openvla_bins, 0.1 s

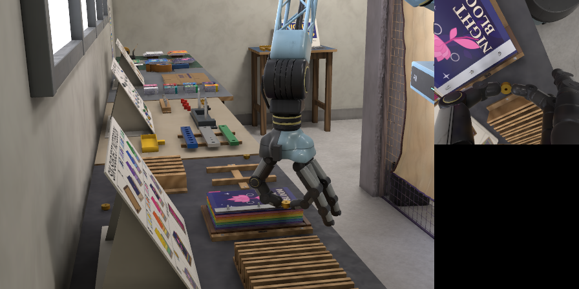R 150 135 1230, 3 97 25, 90 9 -44, 17, tips 0 -22 157, 30 99 174, 0 18 159, -30 101 174. Camera 526, -2 -97 -26

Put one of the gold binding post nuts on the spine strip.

113 123 130 128 151 135 4 128 128 128 128 128 128 128 128 128 128 127 128
